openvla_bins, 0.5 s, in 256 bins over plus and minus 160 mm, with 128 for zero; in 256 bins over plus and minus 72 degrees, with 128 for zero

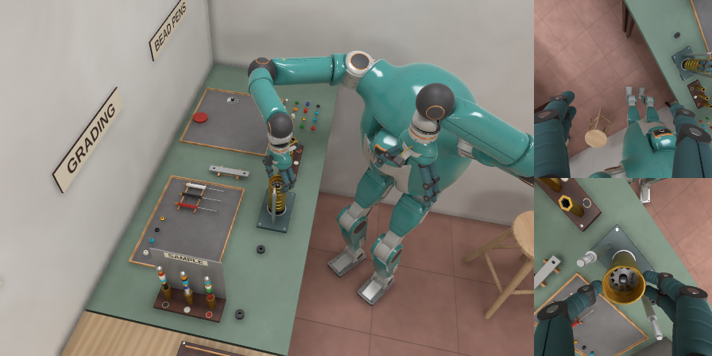R 35 9 1410, -1 66 75, 64 58 -51, 54, tips 0 -36 145, 12 35 146, -12 35 147. L 323 5 1036, -2 66 75, -65 -58 49, 126, tips 0 75 145, 12 -74 147, -12 -74 147. Base. Camera 1222, 2 -66 -75

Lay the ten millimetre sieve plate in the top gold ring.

128 128 128 128 128 128 129 128 124 128 128 132 128 128 132 128 128 128 128 128 128 128 255 128 128 128 128 128 128 128 128 128 128 128 128
